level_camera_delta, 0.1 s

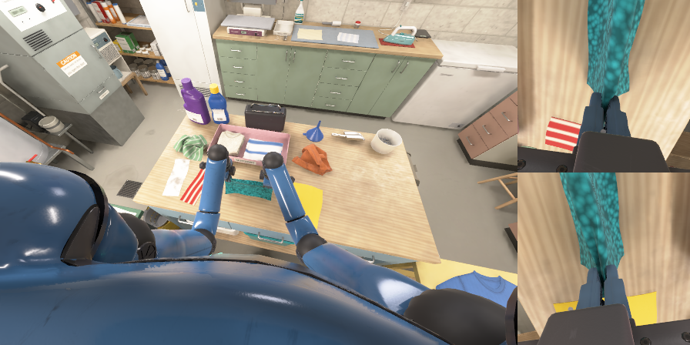R 50 741 391, -1 100 9, 20 -9 98, 8. L -151 741 426, 1 100 9, -20 9 -98, 7. Base. Camera 850, 0 85 53, 100 0 0

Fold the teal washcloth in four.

R501487486506502500499 L501487488506502498499 B500500500
